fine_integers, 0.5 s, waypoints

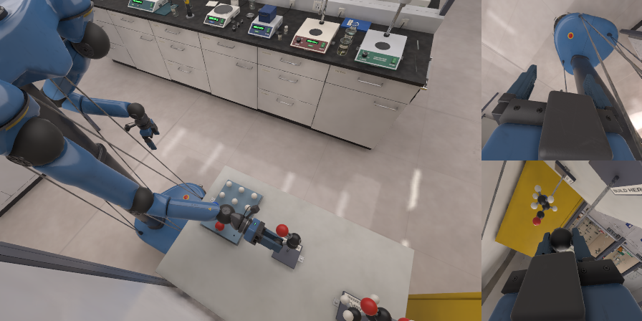R 667 -392 152, 84 -53 -13, 28 63 -73, 41. L 81 215 63, 0 0 -100, 0 -100 0, 94. Base. Camera 575 -558 1002, -3 54 -84, 100 -5 -6
66745,-39151,15247,-2390,17976,-10114,4093,8070,21517,6317,31413,34,53,9400,0,0,0

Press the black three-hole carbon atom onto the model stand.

66873,-39072,15213,-2468,17899,-10116,5397,8133,21547,6289,31401,34,47,9400,-34,18,-4
